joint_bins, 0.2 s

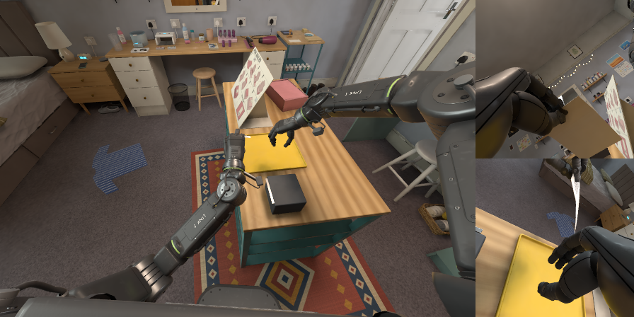R joints 110 22 -147 68 -2 44 94, 602 -130 950, 0 -1 -100, 18 98 -1, 28, tips 13 19 105, 17 60 105, 3 60 105, -10 60 102, -23 62 92. L joints 13 6 -41 107 -74 -43 73, 568 20 1012, 93 0 -38, -38 0 -93, 0, tips 12 -35 103, 20 -41 105, 5 -41 105, -8 -35 47, -18 -35 43. Torso joints 735. Base. Camera 133 6 1404, 65 3 -76, 5 -100 0

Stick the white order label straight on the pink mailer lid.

128 128 128 128 128 128 128 91 128 128 128 128 128 128 128 128 128 128 128 128 128 128 128 128 128 128 128 128 128 128 1 128 128 128 128 128 128 128 128 128 128 128 128 128 128 128 128 122 112 134
